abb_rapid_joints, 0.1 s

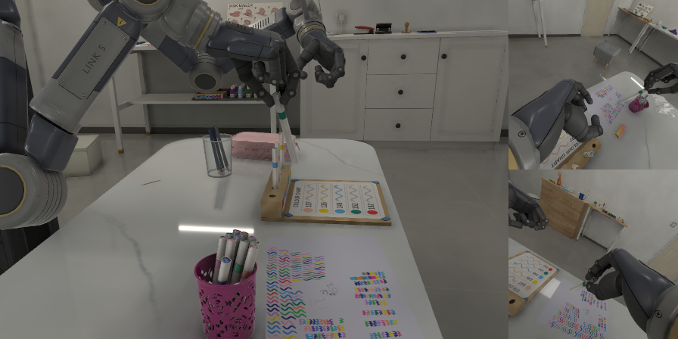R joints 41 28 -55 126 20 -82 28, 476 -98 292, 28 28 -92, 94 11 32, 2, tips 15 37 124, 23 52 125, 6 57 126, -11 43 56, -22 42 51. L joints 43 52 -49 80 87 -82 16, 523 113 283, -38 -68 -63, -91 40 12, 14, tips 17 -26 106, 17 -67 108, 7 -43 74, -10 -40 66, -21 -39 60. Torso joints 378. Base. Camera 550 -766 404, -16 93 -33, 99 15 -3
T_ROB_R: MoveAbsJ [40.9,28.4,-54.8,126.2,20.2,-81.8,28.1], vmax, fine, tool0;
T_ROB_R: g_MoveTo 2.4;
T_ROB_R: Set_thumb [14.8,36.8,123.9];
T_ROB_R: Set_index [23.5,51.5,124.6];
T_ROB_R: Set_middle [6.1,57.0,125.7];
T_ROB_R: Set_ring [-10.5,43.2,55.7];
T_ROB_R: Set_little [-22.0,41.8,51.1];
T_ROB_L: MoveAbsJ [42.6,51.8,-49.1,80.1,86.7,-82.0,15.7], vmax, fine, tool0;
T_ROB_L: g_MoveTo 13.6;
T_ROB_L: Set_thumb [17.2,-26.4,106.2];
T_ROB_L: Set_index [17.4,-67.1,107.9];
T_ROB_L: Set_middle [6.7,-43.0,73.7];
T_ROB_L: Set_ring [-9.7,-40.2,66.1];
T_ROB_L: Set_little [-21.1,-38.7,59.7];
Set_torso [378.4];
Set_base [0.0,0.0,0.0];

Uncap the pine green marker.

T_ROB_R: MoveAbsJ [34.9,29.3,-54.6,122.5,22.1,-74.9,31.5], vmax, fine, tool0;
T_ROB_R: g_MoveTo 0.0;
T_ROB_R: Set_thumb [13.6,46.1,121.0];
T_ROB_R: Set_index [23.3,51.4,124.6];
T_ROB_R: Set_middle [6.0,49.2,121.7];
T_ROB_R: Set_ring [-10.3,42.8,55.7];
T_ROB_R: Set_little [-21.4,41.5,51.6];
T_ROB_L: MoveAbsJ [42.6,51.8,-49.1,80.1,86.7,-82.1,15.7], vmax, fine, tool0;
T_ROB_L: g_MoveTo 13.5;
T_ROB_L: Set_thumb [16.7,-26.8,106.0];
T_ROB_L: Set_index [17.4,-67.4,108.4];
T_ROB_L: Set_middle [6.7,-43.5,73.1];
T_ROB_L: Set_little [-20.8,-38.7,59.8];
Set_torso [377.5];
